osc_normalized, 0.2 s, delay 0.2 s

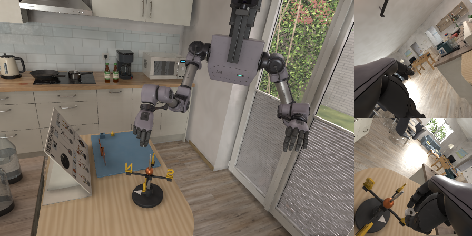R 639 -260 258, 7 -10 -99, 93 36 3, 14, tips 15 32 124, 22 61 125, 5 61 125, -12 42 56, -28 39 51. L 499 313 332, 54 -9 -84, -82 16 -54, 96, tips 15 12 123, 26 -105 124, 5 -106 125, -16 -106 122, -40 -102 103. Base. Camera 1372 87 765, -87 -25 -42, -33 94 11

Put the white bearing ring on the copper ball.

[0.024, 0.048, -0.072, -0.014, -0.002, 0.027, 1.00, 0.000, 0.000, 0.000, 0.000, 0.000, 0.000, 0.000, 0.000, 0.000, 0.000, 0.000, 0.000, 0.000, 0.000, 0.000, 0.000, 0.000, 0.000, 0.000, 0.000, 0.000, -1.00, 0.000, 0.000, 0.000, 0.000, 0.000, 0.000, 0.000, 0.000, 0.000, 0.000, 0.000, 0.000, 0.000, 0.000, 0.000, 0.000, 0.000, 0.000]
